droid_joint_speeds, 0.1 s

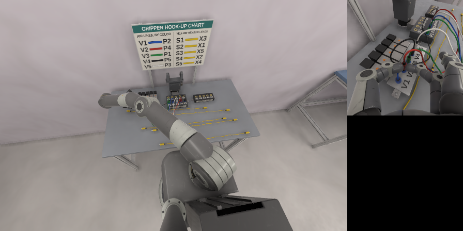R joints -31 92 44 38 129 -123 86, 677 304 931, 32 -75 -57, -92 -39 1, 4, tips 0 -17 160, 30 94 176, 0 11 162, -30 94 176. Torso joints 908. Base. Camera 7 146 1762, 51 -8 -86, -15 -99 0

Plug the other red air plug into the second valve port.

[-0.05, 0.04, -0.03, -0.07, -0.04, 0.02, 0.04, 1.00, 0.000, 0.000, 0.000, 0.000, 0.000, 0.000, 0.000, 0.000, 0.000, 0.000, 0.000, 0.000, 0.000, 0.000, 0.000, 0.00]
